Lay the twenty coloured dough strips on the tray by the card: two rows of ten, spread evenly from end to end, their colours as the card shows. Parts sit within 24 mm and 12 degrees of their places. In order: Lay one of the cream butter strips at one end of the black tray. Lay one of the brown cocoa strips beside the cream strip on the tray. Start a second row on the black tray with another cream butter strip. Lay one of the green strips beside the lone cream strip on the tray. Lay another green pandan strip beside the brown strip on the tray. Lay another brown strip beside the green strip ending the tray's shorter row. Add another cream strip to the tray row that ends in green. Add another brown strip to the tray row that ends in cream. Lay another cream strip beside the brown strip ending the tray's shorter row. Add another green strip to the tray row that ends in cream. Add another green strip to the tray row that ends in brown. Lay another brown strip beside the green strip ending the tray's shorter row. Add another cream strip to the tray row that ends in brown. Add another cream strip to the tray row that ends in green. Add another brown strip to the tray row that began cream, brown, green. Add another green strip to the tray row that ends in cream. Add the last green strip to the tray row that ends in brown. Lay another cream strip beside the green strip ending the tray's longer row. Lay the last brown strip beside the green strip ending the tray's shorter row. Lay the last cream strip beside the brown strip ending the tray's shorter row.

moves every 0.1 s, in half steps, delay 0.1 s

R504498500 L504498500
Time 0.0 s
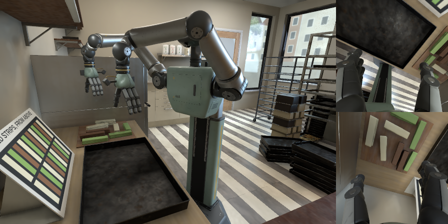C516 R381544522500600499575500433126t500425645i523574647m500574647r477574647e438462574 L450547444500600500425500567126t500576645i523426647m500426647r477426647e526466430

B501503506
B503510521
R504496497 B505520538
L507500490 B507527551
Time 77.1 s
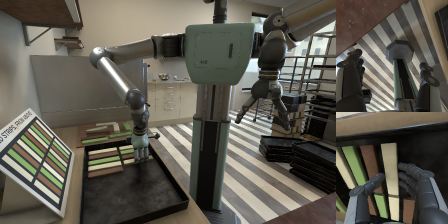C516 R464608440491598519539521410031t500474645i523522647m500522647r477523646e423496461 L580547399501600501403501525126t500576645i523426647m500426647r477426647e644438394

R490458533497520501500t500495500e477470540
R479454559495530502500m500505500r500505500
R474464579495536502500
R469476587495538502500
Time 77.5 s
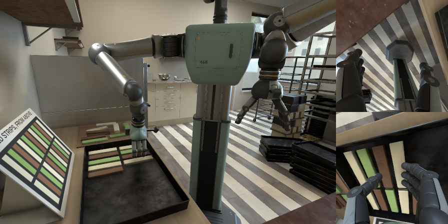C516 R462600447493598518526519405044t500468645i523530647m500530647r477530647e418490471 L580547399501600501403500525126t500576645i523426647m500426647r477426647e644438394

R470488590496538503500
R471494588496536503500
R468498589495536502500
R469498587495538502500
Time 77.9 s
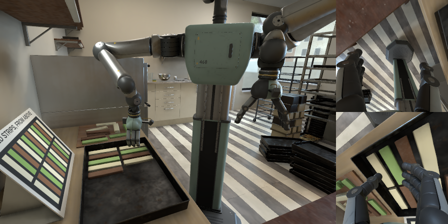C516 R454597468497599516494515401045t500468645i523531647m500531647r477531647e414485505 L580547399501600501403500525126t500576645i523426647m500426647r477426647e645438394

R470498590495538502500
R471498588495536502500
R470498590496536503500e547470625
R468498589496538503500
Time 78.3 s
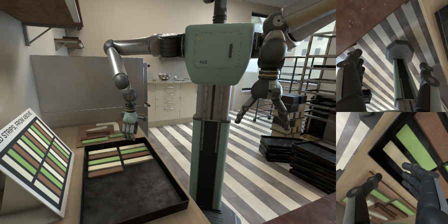C516 R448597485499599513470512405045t500468645i523531647m500531647r477531647e419480527 L580547399501600501403501525126t500576645i523426647m500426647r477426647e645439394

R470498586494538504500
R470498590494536504500
R470498590495536502500e576466590
R468498589495538502500e574472576
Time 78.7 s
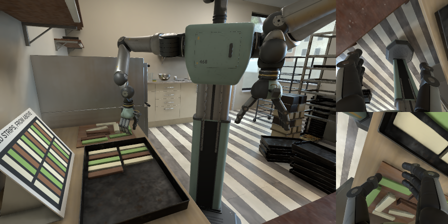C516 R440597505500600509444508417045t500468645i523531647m500531647r477531647e433472551 L580547399501600501403501525126t500576645i523426647m500426647r477426647e644438394

R468500589495538502500e569474562
R467500591496538503500e567478554
R468500589496538504500e552472535
R470502586494536504500e521458506
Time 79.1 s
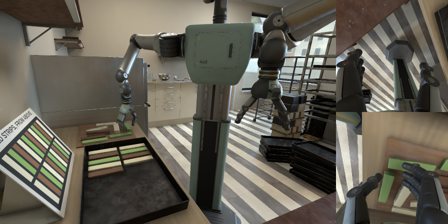C516 R432597527501600505421504439045t500468645i523531647m500531647r477531647e451465567 L580547399501600501403501525126t500576645i523426647m500426647r477426647e644439394

R473504580495532502500e508460497
R477506567496526503500e510484503
R487512543499518502500
R495514522499510502500
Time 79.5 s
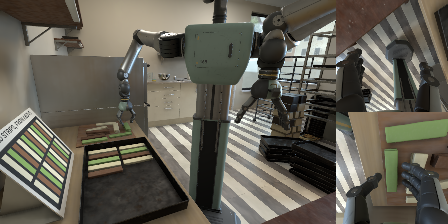C516 R426599543500600501409501458045t500468645i523531647m500531647r477531647e452461567 L580547399501600501403501525126t500576645i523426647m500426647r477426647e644439394

hold
R502502501
hold
hold
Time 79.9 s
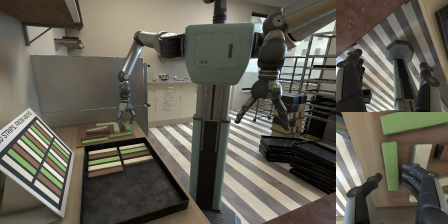C516 R426601544500600501408500461045t500468645i523531647m500531647r477531647e453462567 L580547399501600501403501525126t500576645i523426647m500426647r477426647e644439394

R503510499t500502500i500498500m500498500r500498500
R504522500498502499500t500505500i500495500m500495500r500495500
R503522499
R502516501t500505500i500495500m500495500r500495500
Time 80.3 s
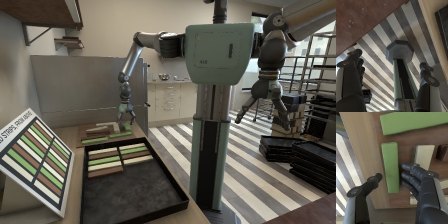C516 R426604544500600500408500462041t500470645i523529647m500528647r477528647e451465567 L580547399501600501403501525126t500576645i523426647m500426647r477426647e644439394

Rt500505500i500495500m500495500r500495500
Rt500505500i500495500m500495500r500495500
Rt500505500i500495500m500495500r500495500
Rt500499500i500495500m500499500r500499500
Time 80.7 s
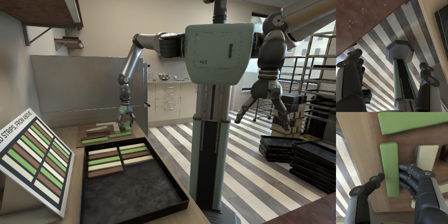C516 R426606544500600500408500462032t500474645i523524647m500524647r477524647e451466567 L580547399501600501403501525126t500576645i523426647m500426647r477426647e644439394

Rt500502499i500499499m500499499
Rt500505498i500499499m500498499r500498499
hold
R503496499
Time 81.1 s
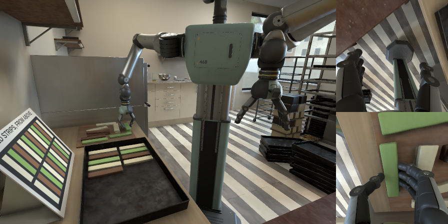C516 R426606544500600500408500462031t500474645i523522646m500523646r477523647e451466567 L580547399501600501403501525126t500576645i523426647m500426647r477426647e644439394

R504484496500496500500i500498500
R508470488502490501500m500497500
R517462462503480499500
R528462431504470497500
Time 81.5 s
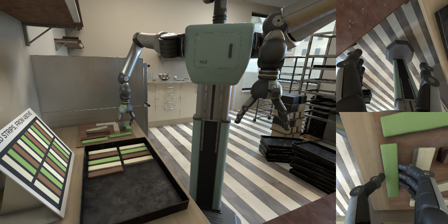C516 R426603542500600501409500458029t500476644i523522647m500522647r477523646e451463567 L580547399501600501403501525126t500576645i523426647m500426647r477426647e644439394

R535474413505464498500
R540484404505462498500e456510467
R538492403505462498500
R537496405504462497500
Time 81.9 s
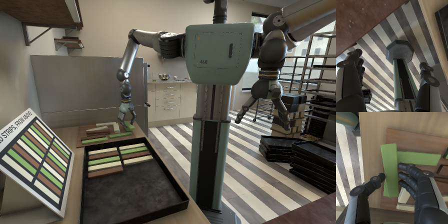C516 R433597525501600504423504437028t500476644i523522647m500522647r477522646e444461561 L580547399501600501403501525126t500576645i523426647m500426647r477426647e644439394

R539498405504464497500
R539498405505464498500
R539498405505462498500
R537500404505462498500
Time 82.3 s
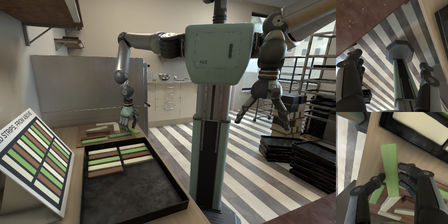C516 R442597501501600509447508416028t500476644i523522647m500522647r477522646e426471541 L580547399501600501403501525126t500576645i523426647m500426647r477426647e644439394

R538500403505464498500
R539498405505464498500
R539498405505462498500
R539498405505462498500
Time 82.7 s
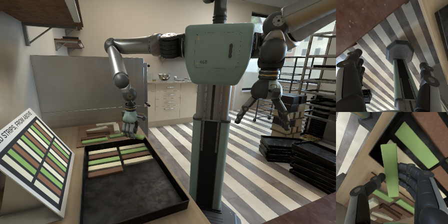C516 R449597482499599512469512406028t500476644i523522647m500522647r477522646e417480522 L580547399501600501403501525126t500576645i523426647m500426647r477426647e644439394

R540498404505464498500e486542363
R537500404505464498500e500534363
R536500406505462498500e511526369
R540502404504462497500e522518368
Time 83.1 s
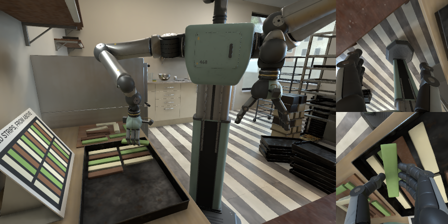C516 R458597457496599516501516401028t500476644i523522647m500522647r477522646e415491486 L580547399501600501403501525126t500576645i523426647m500426647r477426647e644438394

R539506405504464497500e532508370
R538510407505464498500e541498371
R532520420505466498500e543496389
R524530438503472499500e542508416
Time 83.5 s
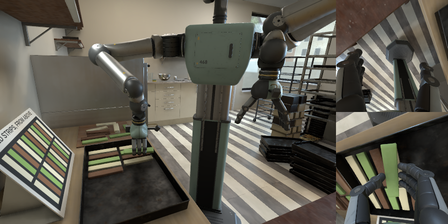C516 R467599437493598519528520406028t500476644i523522647m500522647r477522646e423491459 L580547399501600501403501525126t500576645i523426647m500426647r477426647e644438394

R514530467501482498500e528514454
R505524489500490500500
R502512501
hold
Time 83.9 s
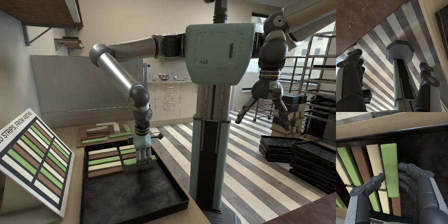C516 R469605430491598520539521410028t500476644i523522647m500522647r477522646e427493452 L580547399501600501403500525126t500576645i523426647m500426647r477426647e644438394

R500498500498500499500
hold
hold
R502510501t500502500m500498499
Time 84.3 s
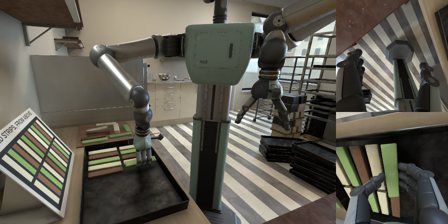C516 R469605430492598519539521410028t500476644i523522647m500522647r477522646e427494453 L580547399501600501403500525126t500576645i523426647m500426647r477426647e644438394

R504522502500502500500t500501500i500499500m500499500r500499500
R504520502t500499500i500501500m500501500r500501500
R502510501
R501500498t500499500i500502500m500501500r500502500
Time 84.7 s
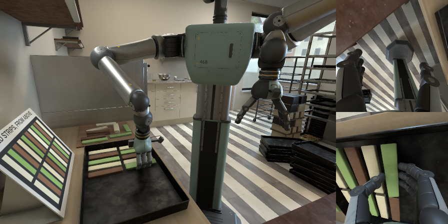C516 R469609430492598519539521410029t500476644i523522647m500522647r477522646e428496452 L580547399501600501403501525126t500576645i523426647m500426647r477426647e644438394

R501492498t500499500i500502500m500502500r500502500
R500480500t500497500i500504500m500504500r500504500
R494466508t500495500i500506500m500507500r500505500
R470458528496500498500t500496500i500505500m500506500
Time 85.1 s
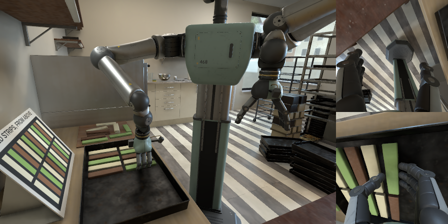C516 R469607429492598519539521410032t500474644i523524647m500524647r477525646e427495452 L580547399501600501403501525126t500576645i523426647m500426647r477426647e644438394

R445458546495500497500
R428468562495500497500t500498500m500501500
R422480566495500497500
R418490568495500497500
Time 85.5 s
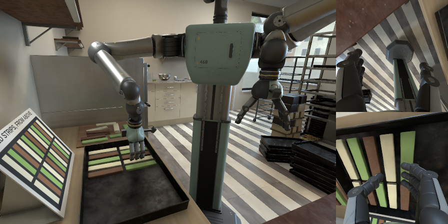C516 R459599438493598516539517410041t500470645i523529647m500529647r477528646e419489469 L580547399501600501403500525126t500576645i523426647m500426647r477426647e645438394

R421496568495500497500
R418498568494500499500
R419498567494500499500
R419498567495500497500
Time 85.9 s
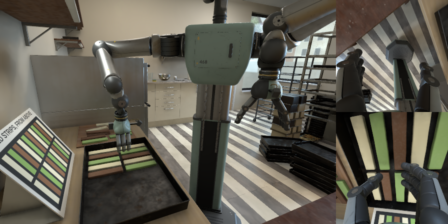C516 R440598452495599512539513409042t500470645i523529647m500529647r477529646e414485497 L580547399501600501403500525126t500576645i523426647m500426647r477426647e645438394

R419498567495500497500
R419498567494500499500
R420500565494500499500e525492584
R419500567494500499500e528496577
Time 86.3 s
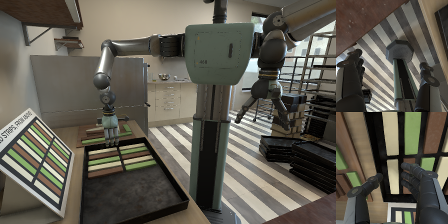C516 R422598467497600507540508408042t500469645i523529647m500529647r477529646e417481520 L580547399501600501403501525126t500576645i523426647m500426647r477426647e645438394

R419498567495500497500e525496562
R420500565495500497500e519490546
R420504565494500499500e515494532
R431510557496498500500e511496519
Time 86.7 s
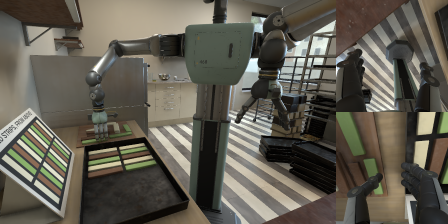C516 R401599483500600503539502408042t500469645i523529647m500529647r477529646e423479536 L580547399501600501403501525126t500576645i523426647m500426647r477426647e645439394

R449518544496498500500e501500503
R475522523e498506495
R494520508e493506487
R502510501
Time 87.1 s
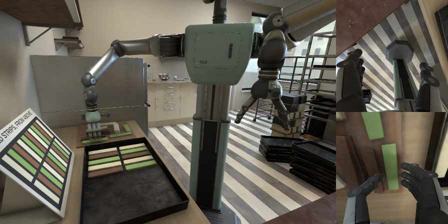C516 R392603491500600500540500408042t500469645i523529647m500529647r477529646e423480536 L580547399501600501403501525126t500576645i523426647m500426647r477426647e645439394

R504502502
hold
hold
R500508500500498500500t500503500i500496500m500496500r500497500
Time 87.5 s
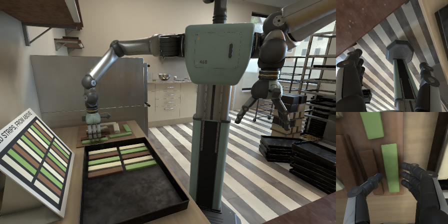C516 R392604491500600500540500408042t500469645i523529647m500529647r477529646e423480536 L580547399501600501403501525126t500576645i523426647m500426647r477426647e645439394

R500520500500496500500t500504500i500495500m500495500r500495500
R501520498500496500500i500495500m500495500
R503514499t500504500i500495500m500495500r500495500
Rt500504500i500495500m500495500r500496500
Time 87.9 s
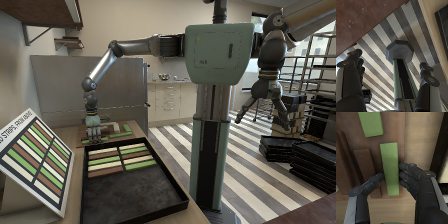C516 R391608490500600500542500409033t500473644i523524647m500524647r477524646e421481532 L580547399501600501403501525126t500576645i523426647m500426647r477426647e645439394

Rt500504500i500495500m500494500r500495500
R501500503t500500501i500499500m500499500r500501500
Rt500503499i500499499m500499499r500499499
Rt500504499i500499499m500499499
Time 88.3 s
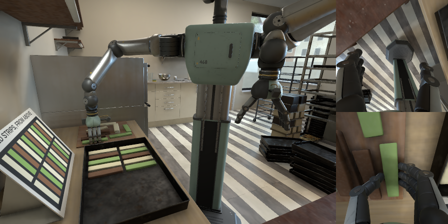C516 R392609490500600500542500409031t500473645i523522647m500522647r477523647e421481532 L580547399501600501403501525126t500576645i523426647m500426647r477426647e645439394

Rt500506498i500497499m500497499r500497499
Rt500505499
R504496502t500504499
R504484500r500498500e499488502
R506468492502500501500e504488506
